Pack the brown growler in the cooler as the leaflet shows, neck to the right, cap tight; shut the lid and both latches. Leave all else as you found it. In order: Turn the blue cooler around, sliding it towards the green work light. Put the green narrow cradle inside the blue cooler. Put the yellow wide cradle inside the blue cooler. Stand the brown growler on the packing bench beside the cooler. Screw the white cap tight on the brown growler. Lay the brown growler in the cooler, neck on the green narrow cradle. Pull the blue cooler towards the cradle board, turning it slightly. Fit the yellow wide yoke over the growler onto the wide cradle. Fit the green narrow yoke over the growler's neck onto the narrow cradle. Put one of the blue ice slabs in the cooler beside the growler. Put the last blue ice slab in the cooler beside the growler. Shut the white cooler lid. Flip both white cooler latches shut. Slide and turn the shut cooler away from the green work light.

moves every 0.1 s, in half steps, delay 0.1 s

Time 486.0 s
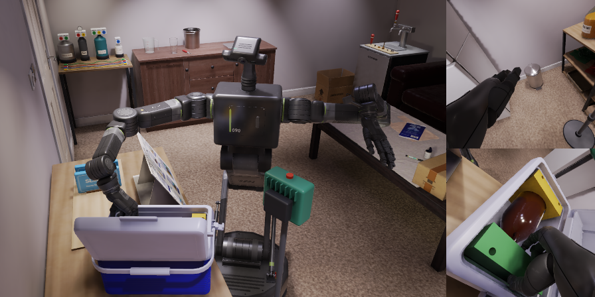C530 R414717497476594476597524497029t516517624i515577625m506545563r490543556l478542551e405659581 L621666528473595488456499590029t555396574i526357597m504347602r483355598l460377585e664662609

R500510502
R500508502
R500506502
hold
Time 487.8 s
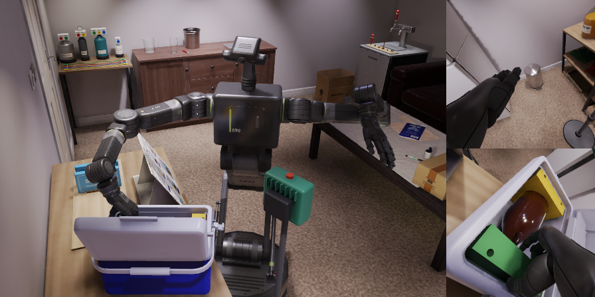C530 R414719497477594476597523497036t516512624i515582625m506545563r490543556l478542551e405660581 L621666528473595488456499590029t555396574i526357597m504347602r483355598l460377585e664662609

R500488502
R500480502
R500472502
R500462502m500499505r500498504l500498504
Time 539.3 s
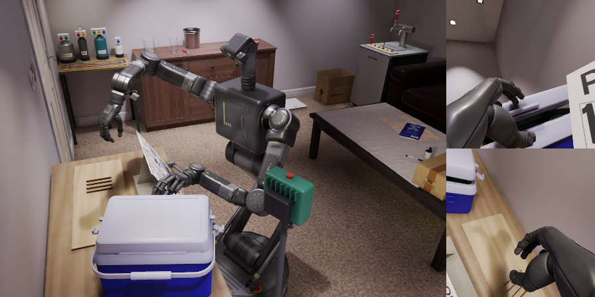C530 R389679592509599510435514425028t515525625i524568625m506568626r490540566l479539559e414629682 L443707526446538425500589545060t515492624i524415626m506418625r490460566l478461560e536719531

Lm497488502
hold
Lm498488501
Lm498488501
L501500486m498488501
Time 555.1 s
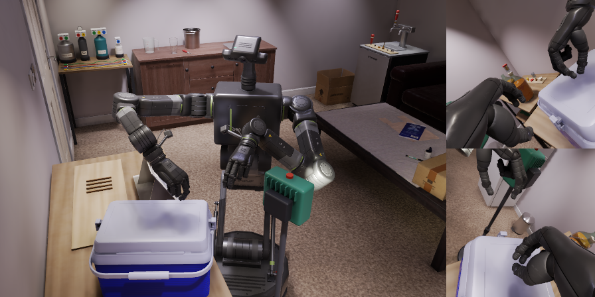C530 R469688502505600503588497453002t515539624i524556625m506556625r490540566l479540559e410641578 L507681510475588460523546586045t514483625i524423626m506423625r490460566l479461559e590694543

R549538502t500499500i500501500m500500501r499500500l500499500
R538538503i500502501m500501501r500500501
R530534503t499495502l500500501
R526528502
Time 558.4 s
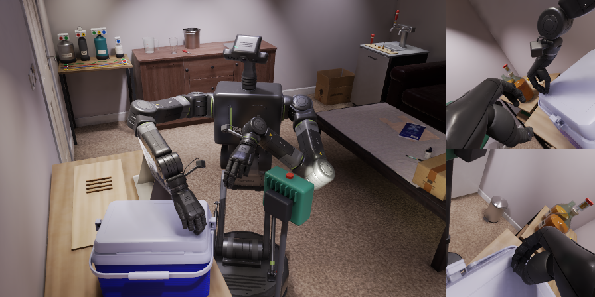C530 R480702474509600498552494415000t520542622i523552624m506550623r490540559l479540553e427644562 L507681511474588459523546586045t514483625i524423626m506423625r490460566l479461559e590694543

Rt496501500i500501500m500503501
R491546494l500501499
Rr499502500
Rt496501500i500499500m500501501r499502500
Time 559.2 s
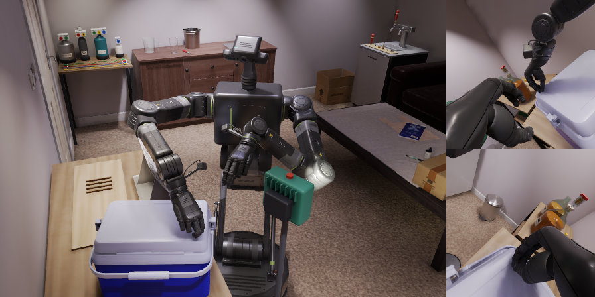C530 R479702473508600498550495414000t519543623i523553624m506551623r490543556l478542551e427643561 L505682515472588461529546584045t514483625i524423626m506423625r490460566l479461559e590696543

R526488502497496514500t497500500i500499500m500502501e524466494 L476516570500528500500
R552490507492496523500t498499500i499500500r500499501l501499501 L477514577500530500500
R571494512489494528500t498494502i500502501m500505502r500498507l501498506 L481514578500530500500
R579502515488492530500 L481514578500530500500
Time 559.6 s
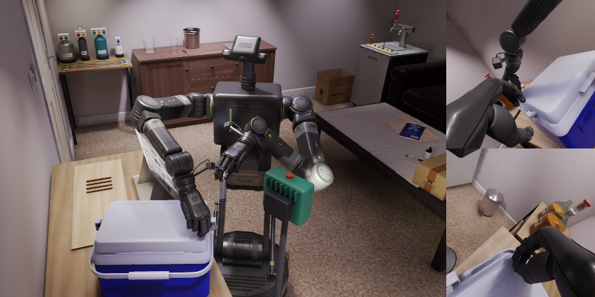C530 R487701473494600495553499415000t516541623i523554625m506554624r490542558l479541553e435635559 L499686530465588467545546576045t514483625i524423626m506423625r490460566l479461559e590700546

R561502511490494524500t499496501r500499505 L483512560502522500500e501510504
R530502505r500500502e529490491 L490506531502512500500e502502500
Rr500500502l500500502e503506497
Rr500500502
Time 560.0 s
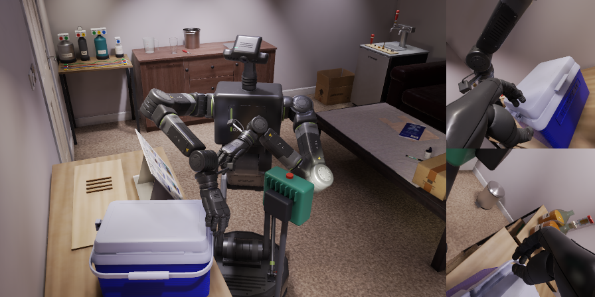C530 R495701474483598490555501417004t515537624i524556626m506557625r490541564l479540557e441631557 L497687537461588472553546571045t514483625i524423626m506423625r490460566l479461559e590701546

R500496502
Rr500499501l500499501
R503498503r500499501
R507504506498500501500
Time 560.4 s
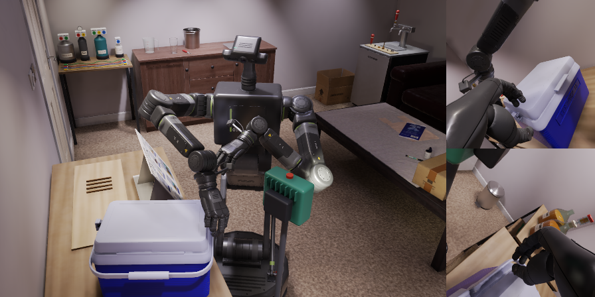C530 R494701474484598490555501417004t515537624i524556626m506557625r490540566l478539559e441631557 L497687537462588472553546571045t514483625i524423626m506423625r490460566l479461559e590701546

R514510510497498505500e505504497
R519518513494498507500e506510493
R517528513494498507500e506512493
R506532508
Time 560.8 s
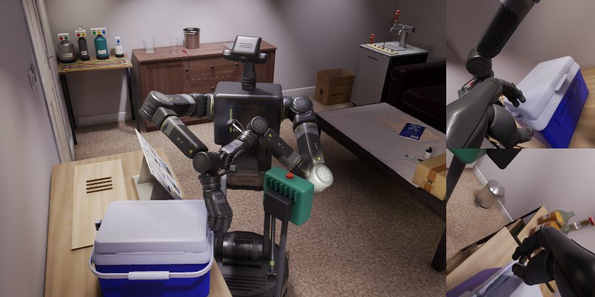C530 R497706476480597486556500417004t515537624i524556626m506557625r490540566l478539559e442632557 L497687537462588472553546571045t514483625i524423626m506423625r490460566l479461559e590701546

R491532504497500503500
R473522500
R462508495
R457500491500502500500
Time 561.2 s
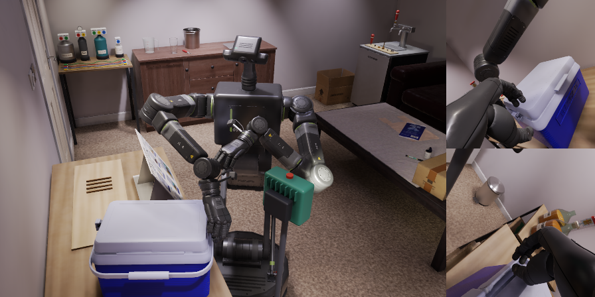C530 R492710475479597485556500417003t516538624i524556626m506557625r490540566l478539559e440635557 L497687537462588472553546571045t514483625i524423626m506423625r490460566l479461559e590701546

R457496491
R451498488500504502500
R440500485t493496501
R438502484500504502500t492494502m500497499e479506509
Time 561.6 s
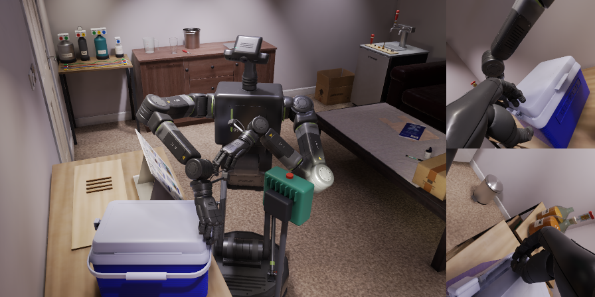C530 R486709473479597485555500416000t521542623i524556626m507559626r490540566l478539559e436637558 L498687537461588472553546571045t514483625i524423626m506423625r490460566l479461559e591701546

R437502486500504500500t490493502e482506508
R437502488t489492501m500496498
R437502488502504500500t488490501m499496498 L497498503
R439502487t488489501
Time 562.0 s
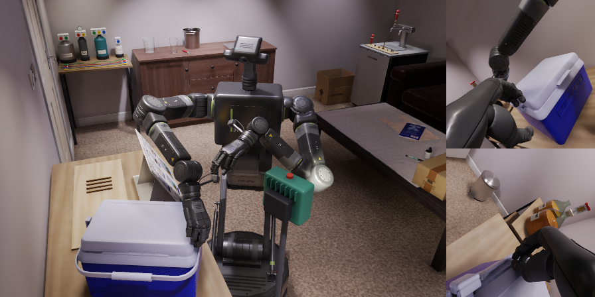C530 R477709470479597486553500415000t519543623i524556626m506556625r490540566l478539559e433638559 L498687537461588472553546571045t514483625i524423626m506423625r490460566l479461559e590701546

R441500487500504502500t487488502m500499500
R441500489t488488502m500501501
R441500489t488488502
R443500490500502500500t488487501m500501500
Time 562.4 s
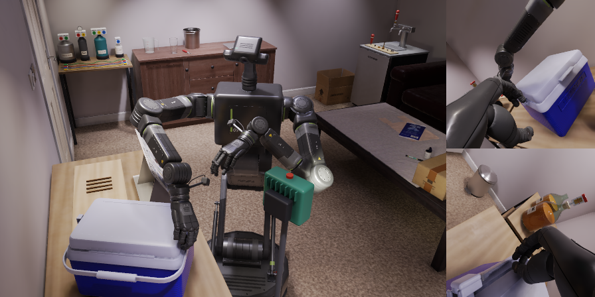C530 R468709467478597486552500414000t517541624i524556626m506555625r490540566l478539559e430641560 L498687537461588472553546571045t514483625i524423626m506423625r490460566l479461559e590701546

R451500492500504500500t488487501m500501500
R468494494t488487501
R486486497t489487501
R496466499t490487501e506482501
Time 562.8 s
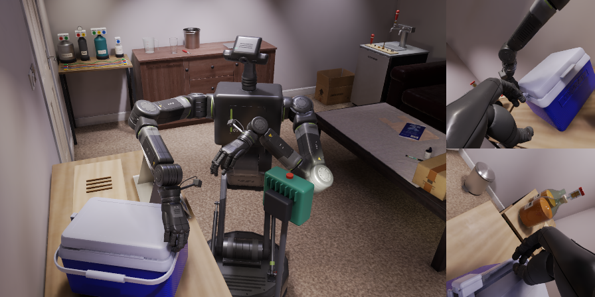C530 R464709465478597487550500414002t514538624i524556626m506556625r490540566l478539559e429642561 L497687537462588472553546571045t514483625i524423626m506423625r490460566l479461559e590701546

R500444500
R502434500t492489501
R502442500t496493501
R506462501t507506500
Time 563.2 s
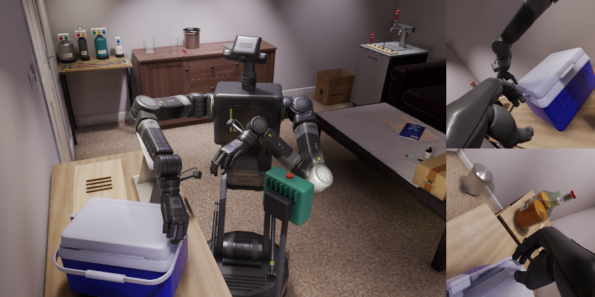C530 R463698465478597487550500413014t506527625i524556626m506556625r490540566l478539559e429637562 L497687538462588472553546571045t514483625i524423626m506423625r490460566l479461559e590701546

Rt509510500
R504494501
hold
hold
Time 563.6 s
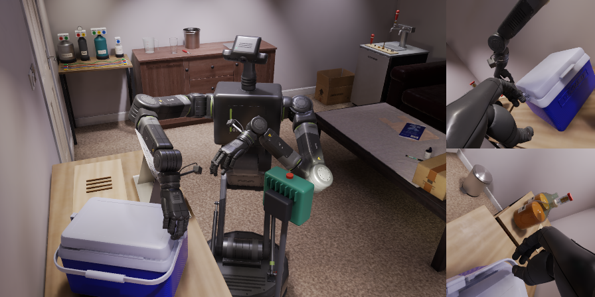C530 R464696465478597487550500414004t514537625i524556626m506556625r490540566l478539559e430637562 L497687537462588472553546571045t514483625i524423626m506423625r490460566l479461559e590701546

Rt502501500i500502500
Rt520507498i503519502m501509503r500500502l500500501
Rt541524488i505552497m501532507r499503524l500499509
Rt546540473i505570483m500565499r495536552l495512534
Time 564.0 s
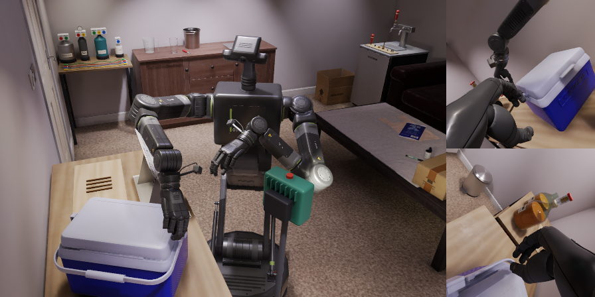C530 R464696465478597487550500414013t535544623i527577628m507568629r490539572l478538562e430637562 L497687537462588472553546571045t514483625i524423626m506423625r490460566l479461559e590701546

Rt529550460i501563472m498582477r493589539l486552542
Rt500547459i498538474m497562471r494595510l481581516
Rt492530473r497568480l483567495
Rt496510490i498502498m499506495r500518489l494527489
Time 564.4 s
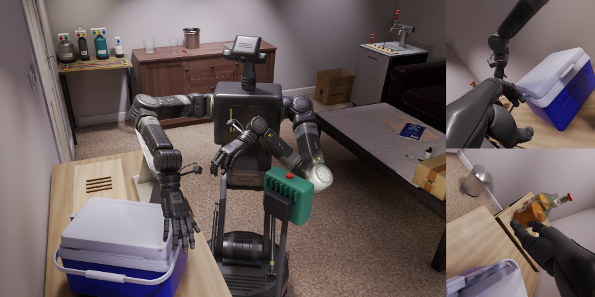C530 R464696465478597487550500414030t560600577i527641599m505650606r483635607l460612595e430637562 L497687537462588472553546571045t514483625i524423626m506423625r490460566l479461559e590701546

Rt499502498i499487509m500493506r500502498l499506495
Rt502498502i498465515m500472515r501486509l501498501
Rt503496503i497451506m500451511r503465510l505482507
Rt504495504i498458498m500449501r503455505l507463505
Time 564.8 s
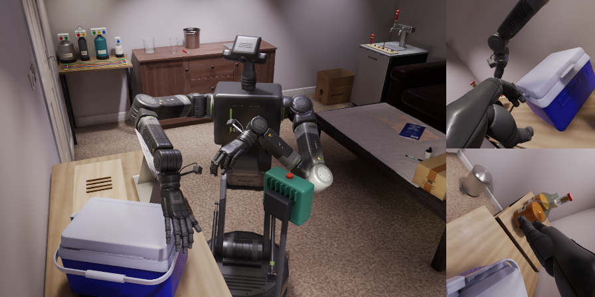C530 R464696465478597487550500414000t562599577i524597612m504611620r485613614l462604598e430637562 L497687537462588472553546571045t514483625i524423626m506423625r490460566l479461559e590701546

Rt502497502i499474492m500463492r502458494l507460497
Rt502498501i500489495r501476493l504474493
Rt501498501m500494496
Rr500496498l501496498
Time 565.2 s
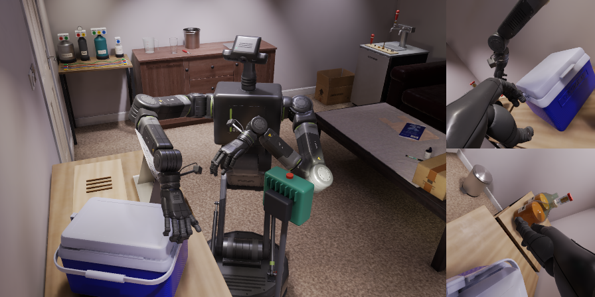C530 R464696465478597487550500414000t564597579i523581605m505585612r487581608l467570593e430637562 L497687537462588472553546571045t514483625i524423626m506423625r490460566l479461559e590701546

R493498502500502500500m500499499r500498498 L498500501t501496500i500505500m500504500
R468500504499506496500 L484506498496496499500t501490500i500510500m500509500
R437500505496512491500e466506522 L468512494494494500500t500488500i500513500m500512500
R406502505493518486500e451512533 L452518492492490500500t500488500i500513500m500512500
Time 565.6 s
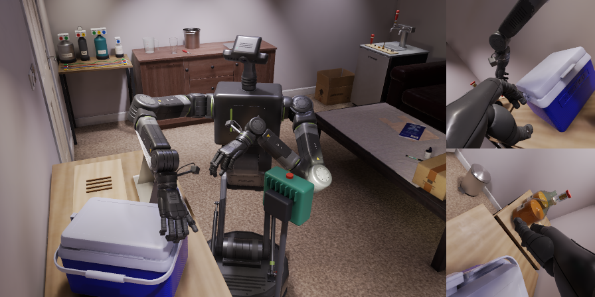C530 R458696465480597487547498412000t564595580i523580605m505584611r486579606l468569591e426637564 L494689536462587469551547572028t515475625i524432626m506432625r490460566l479461559e587701546

R389500507492520484500e445516538 L445524490492488500500t500489500i500507500m500511500
R383504508494522484500 L441524489490488500500t500496500i500506500m500505500
R385504508494522484500 L443526490490488500500t500496500m500504500
R387502507494522484500 L445524488489488501500t500497499i499504499m500502499
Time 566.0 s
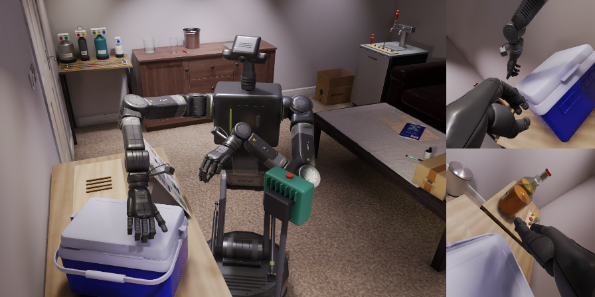C530 R435698466489598484532489406000t564595580i523580605m505584611r486579606l468569591e415642571 L482694533466585461546551572010t515467625i524441626m506441625r490460566l479461559e576703547

R387502507494522484500 L445524488489488501500t500499500i500501500m500501500e449498506
R385502506494522484500 L443524490490488500500t500499500e450476494
R385502506491522485500 L443524490490488500500t500499500e451456484
R386502509491522485500 L445524488489488501500m500501500e449448483
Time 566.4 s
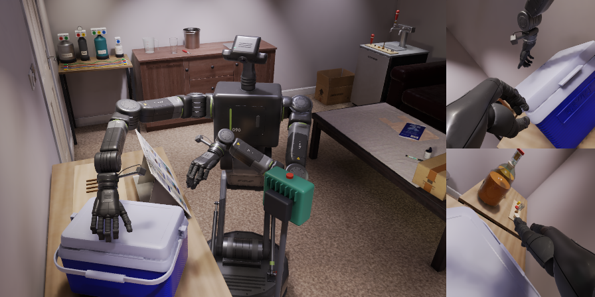C530 R411698467498598481515481403000t564595580i523580605m505584611r486579606l468569591e409649577 L470699531470582452540556572007t515465625i524442626m506442625r490460566l479461559e566699547

R391504508494522484500 L448524487491488502500e447454491
R397506507494520484500 L452522486492490500500e450472504
R418514508495516488500 L459520484494492500500e458490512
R453526507497510495500 L472520481496494501500
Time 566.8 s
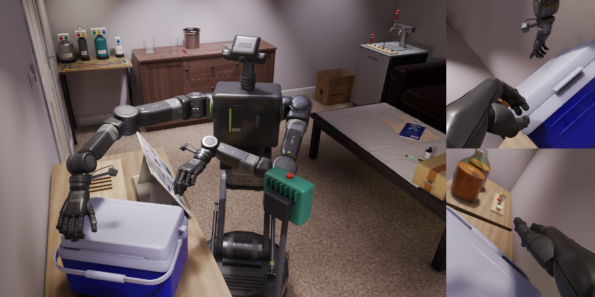C530 R389701468506597476499476403000t564595580i523580605m505584611r486579606l468569591e408655577 L459705526474579445534561572006t515464624i524442626m506443625r490460566l479461559e556693547

R482538506 L483518477
R501542504500502500500 L492516475
R503542505 L496514474
R505536505 L498512477
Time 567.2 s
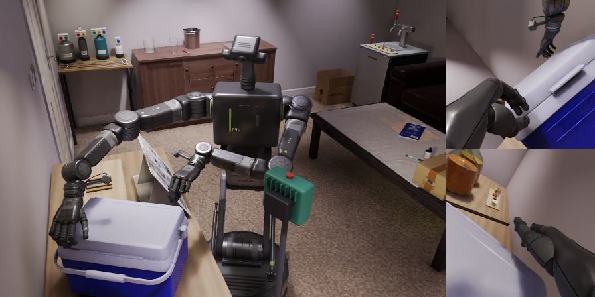C530 R388709468506597476497476403000t564595580i523580605m505584611r486579606l468569591e408660577 L456708522474579444533561572006t515464624i524442626m506443625r490460566l479461559e555694548

R503526505 L500510484
R503512505
L502500499
hold
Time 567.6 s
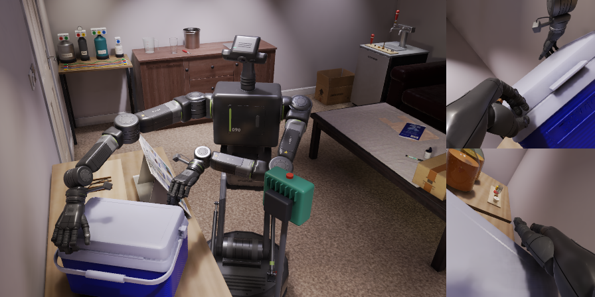C530 R388714469506597476497476403000t564595580i523580605m505584611r486579606l468569591e408662577 L456710519474579444533562572006t515464624i524442626m506443625r490460566l479461559e555694548

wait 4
R505494503
hold
hold
hold
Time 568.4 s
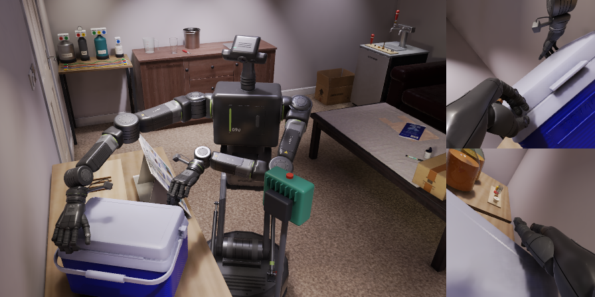C530 R388713469506597476497476403000t564595580i523580605m505584611r486579606l468569591e408662577 L456710519474579444533562572006t515464624i524442626m506443625r490460566l479461559e555694548

R504496507 L501496488
R505496514500502500500 L501496471498500500500
R501494521500508502500 L508498459498500501500e511488488
R498498526500514500500e478474532 L519502447496500501500m500494502
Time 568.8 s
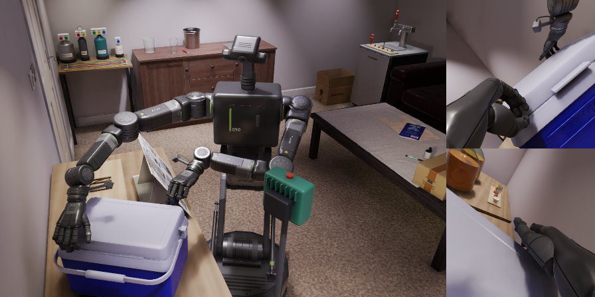C530 R388713471505597476495476403000t564595580i523580605m505584611r486579606l468569591e406661580 L455709516473578444534563570002t515464624i524443626m506451622r490460566l479461559e556693547

R499498522500516500500 L526506436496500501500i500499500m501490504
R500502518500516500500l500498499 L525506432496502501500m501488505
R500504516500516500500 L521506439497502503500m501487506
R500502516500516498500i500497499l501495498 L519506441495502503500i500496501m501484507
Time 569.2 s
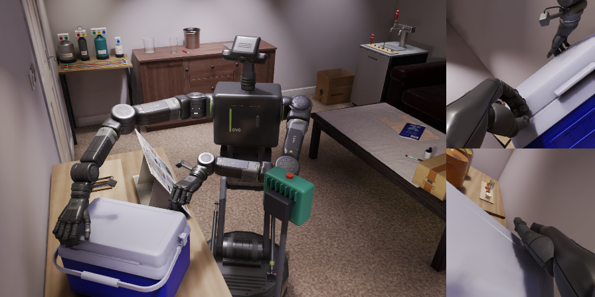C530 R387713475502597474483475405000t564595580i523584606m505584611r486579606l468572592e403655585 L460709504470575441534566567000t515464624i523446624m506450621r490460566l479461559e562692544

R500502515502518500500i500495499 L516506442i500495501m501483507
R501502513500518500500i500494498l501494498 L515504442496502501500i501494501m501482507e514490493
R501502511500516500500l501494498e498486508 L513504441495502503500m501481507e512488493
R501502511500516500500i500493498l501494498e496492507 L510502443495504503500i501494502m502481507
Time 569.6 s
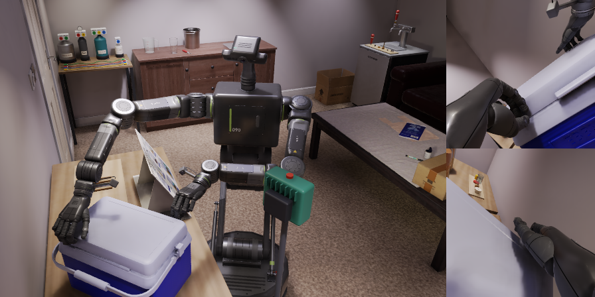C530 R385713477500597475473476407000t564595580i523584605m505584611r486579606l468570591e402650586 L462710496468573439534569564003t515464624i523445624m506447623r490460566l479461559e566691543

R503502511500516500500i500493498l501494498e496494507 L506502444497504503500i501494502m502481507
R503502511500516500500i500492498e499490506 L503500445495504503500i501494502m502482506
R503502511500516500500i501492498e496498507 L501498447i501494502m502482506
R503502511500516502500e497498503 L499498446496504501500
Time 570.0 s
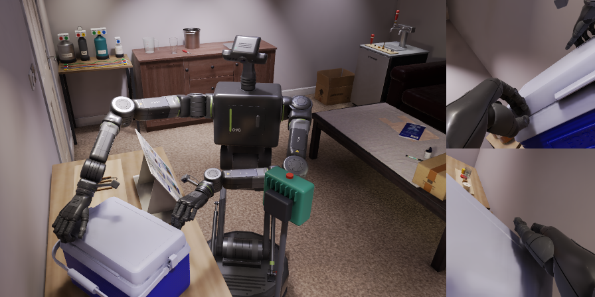C530 R384713478497597475461476411000t564595580i523582605m505584611r486579606l468567590e402649587 L463710484466570438534571562006t515464624i523444625m506442626r490460566l479461559e567690542

R504502509500516502500i501492498l501497500e495506505 L497498446495504503500
R506500510500516502500l501498500e495508503 L497498448495504503500i502494502
R506500510500516500500l501499501e495510505 L495496447495504503500i502493503m501486504
R505500512500516500500i500492499l500500501e495508505 L492496449495504503500
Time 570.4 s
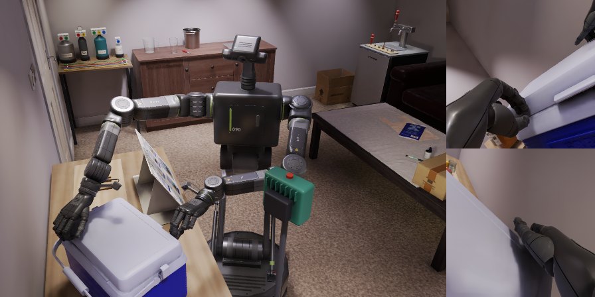C530 R383713480494597476450476417000t564595580i523582605m505584611r486579606l469565590e401650588 L462710474463568437535574558006t515464624i523445625m507440626r490460566l479461559e566689542

R505500512500516500500l500501501e495508505 L490496450495502503500
R505500512500516502500e495508503 L487496451495502505500i502491502m500489503
R506502510500512502500i500491498l499502500 L488496458495502505500i502490502m500490503
R506500508500510502500l499502500 L490496467495502503500m500492502
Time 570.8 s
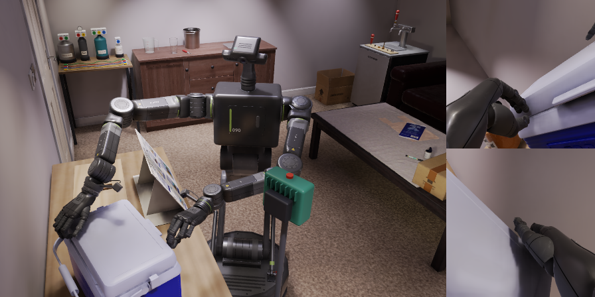C530 R383713481491597476442476422000t564595580i523582605m505584611r486579606l469567591e401651589 L460710466460565435534576556007t515464624i523446624m506437627r490460566l479461559e561688543

Re498510501 L493496480i502489503m500494502e477496509
R507500504i500491498l500501500 Li502488503m500495502e482494508
Lm500497501
Li503487503m501499501
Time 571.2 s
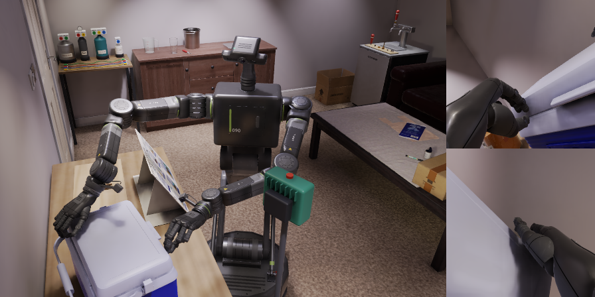C530 R383713482491597476440475424000t564595580i523580605m505584611r486579606l468568591e400651589 L460710464460564435534577555008t515464624i523445624m506436628r490460566l479461559e558688544

Lm501500500
R504498501 L500496506t500506500i502479503m500494500
R495494497 L504496516t500512500i503474502m500487499
R489480493 L510496527t500517500i502467500m499486498
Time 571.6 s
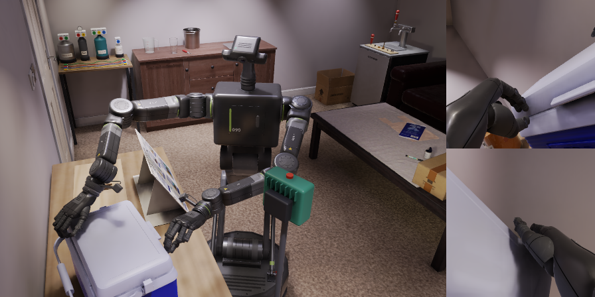C530 R382713481491597476441476423000t564595580i523577605m505584611r486579606l468568591e401652588 L460710465460564435534577555019t515469624i523438625m507431627r490460566l479461559e560688543

R488458491 L516496535t500517500i501463498m500489498
R491434496i500499499 L518494544500502500500i500468496
R499418504i500505501 L523492549i499495499m500498499e541506492
R516418527i500507502 L529486559i499513502e545504493
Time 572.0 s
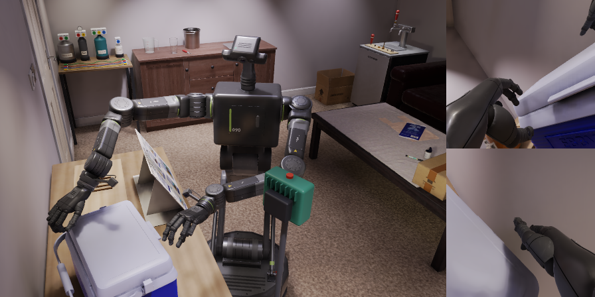C530 R380702480491597476441475423000t564595580i523574603m505584611r486579606l468568591e401648589 L464710473460564435534577554059t515485624i524402623m507420625r490460566l479461559e567690542

R533430556 L531482565i499518503e545504495
R545446583i500503501 L532480570e542506496
R552456597 L529482573i500505500e538508497
R557460603i500501500 L530482571e535506500
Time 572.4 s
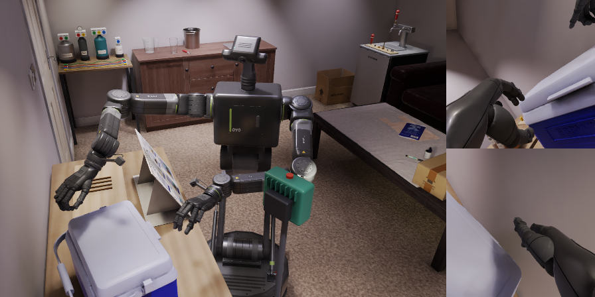C530 R388690494490596476441475423000t564595580i523580605m505584611r486579606l468568591e395646604 L470706486460564435534577554051t515486624i523420626m506421625r490460566l479461559e577692541

R557460601 L530482569e531504501
R559458601 L532482570e529506501
R559460603 L532482570e524508502
R554464596 L527480565e518506502
